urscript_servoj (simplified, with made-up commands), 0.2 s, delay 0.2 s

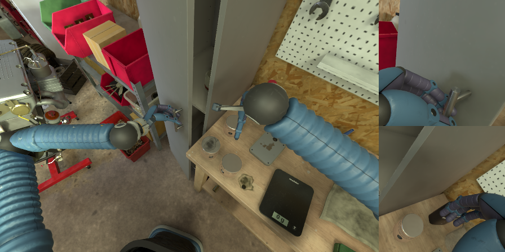R joints 117 42 -79 112 79 -94 68, 670 -124 1179, 0 0 -100, 100 0 0, 116, tips 15 -27 139, 23 111 142, 6 111 142, -11 111 137. L joints 90 57 -70 135 41 -71 133, 667 115 1075, 44 -71 -54, -85 -53 0, 21, tips 15 -17 145, 23 -54 142, 6 -52 143, -10 -56 137. Torso joints 261. Camera 309 -63 1677, 48 17 -86, 33 -95 0
right: servoj([2.0491, 0.7379, -1.3762, 1.9597, 1.3722, -1.6490, 1.1926])
right: rq_move(0)
right: set_thumb([0.015, -0.027, 0.139])
right: set_index([0.023, 0.111, 0.142])
right: set_middle([0.006, 0.111, 0.142])
right: set_ring([-0.011, 0.111, 0.137])
left: servoj([1.5697, 1.0022, -1.2142, 2.3519, 0.7150, -1.2399, 2.3298])
left: rq_move(209)
left: set_thumb([0.015, -0.017, 0.145])
left: set_index([0.023, -0.054, 0.142])
left: set_middle([0.006, -0.052, 0.143])
left: set_ring([-0.010, -0.056, 0.137])
set_torso([0.261])

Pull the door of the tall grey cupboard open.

left: servoj([1.5725, 1.0039, -1.2117, 2.3532, 0.7197, -1.2418, 2.3284])
left: rq_move(220)
left: set_thumb([0.015, -0.016, 0.144])
left: set_index([0.023, -0.049, 0.142])
left: set_middle([0.006, -0.047, 0.142])
left: set_ring([-0.010, -0.053, 0.137])
